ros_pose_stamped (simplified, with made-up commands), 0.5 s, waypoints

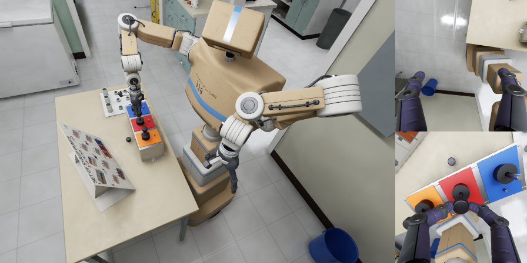R 339 -265 230, -1 0 -100, -60 -80 0, 22, tips 0 -20 145, 0 19 146. L 287 333 443, 0 0 -100, 0 -100 0, 126, tips 0 74 146, 0 -74 147. Base. Camera 601 535 1093, -42 -47 -78, -82 57 10
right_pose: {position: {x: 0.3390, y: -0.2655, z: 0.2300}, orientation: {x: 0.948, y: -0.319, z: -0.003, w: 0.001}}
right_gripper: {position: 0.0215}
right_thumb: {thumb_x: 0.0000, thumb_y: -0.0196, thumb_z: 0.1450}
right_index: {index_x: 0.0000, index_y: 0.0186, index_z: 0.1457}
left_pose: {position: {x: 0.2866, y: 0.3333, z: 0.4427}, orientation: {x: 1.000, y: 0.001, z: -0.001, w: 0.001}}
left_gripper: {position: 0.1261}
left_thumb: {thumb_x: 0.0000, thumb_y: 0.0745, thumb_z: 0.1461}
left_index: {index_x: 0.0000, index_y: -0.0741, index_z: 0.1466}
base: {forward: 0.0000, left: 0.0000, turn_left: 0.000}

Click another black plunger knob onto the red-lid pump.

right_pose: {position: {x: 0.3390, y: -0.2655, z: 0.2139}, orientation: {x: 0.948, y: -0.319, z: -0.003, w: 0.000}}
right_gripper: {position: 0.0067}
right_thumb: {thumb_x: 0.0000, thumb_y: 0.0058, thumb_z: 0.1336}
right_index: {index_x: 0.0000, index_y: -0.0180, index_z: 0.1261}
left_pose: {position: {x: 0.2858, y: 0.3340, z: 0.4427}, orientation: {x: 1.000, y: 0.001, z: -0.001, w: 0.000}}
left_thumb: {thumb_x: 0.0000, thumb_y: 0.0745, thumb_z: 0.1460}
